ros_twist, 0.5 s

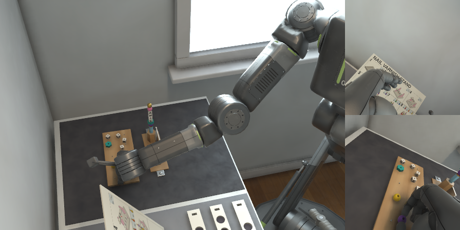R 513 -464 7, 13 -12 -98, -67 -74 0, 3, tips 18 33 106, 18 59 107, 6 44 71, -10 40 63, -21 39 57. L 511 106 386, -5 -98 -17, -100 5 1, 96, tips 15 12 123, 21 -106 124, 4 -106 125, -13 -107 122, -28 -104 102. Base. Camera 944 234 1088, -48 -51 -71, -73 69 0

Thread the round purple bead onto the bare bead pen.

right_twist: {linear: {x: -0.001, y: 0.001, z: 0.091}, angular: {x: 0.00, y: 0.00, z: 0.00}}
right_gripper: {position: 0.001}
right_thumb: {thumb_x: 0.000, thumb_y: 0.003, thumb_z: 0.001}
right_index: {index_x: 0.000, index_y: 0.000, index_z: 0.000}
right_middle: {middle_x: 0.000, middle_y: 0.000, middle_z: -0.008}
right_ring: {ring_x: 0.000, ring_y: 0.002, ring_z: -0.006}
right_little: {little_x: -0.001, little_y: 0.002, little_z: -0.004}
left_twist: {linear: {x: 0.000, y: 0.000, z: 0.000}, angular: {x: 0.00, y: 0.00, z: 0.00}}
left_gripper: {position: 0.096}
left_thumb: {thumb_x: 0.000, thumb_y: 0.000, thumb_z: 0.000}
left_index: {index_x: 0.000, index_y: 0.000, index_z: 0.000}
left_middle: {middle_x: 0.000, middle_y: 0.000, middle_z: 0.000}
left_ring: {ring_x: 0.000, ring_y: 0.000, ring_z: 0.000}
left_little: {little_x: 0.000, little_y: 0.000, little_z: 0.000}
cmd_vel: {linear: {x: 0.000, y: 0.000}, angular: {z: 0.000}}
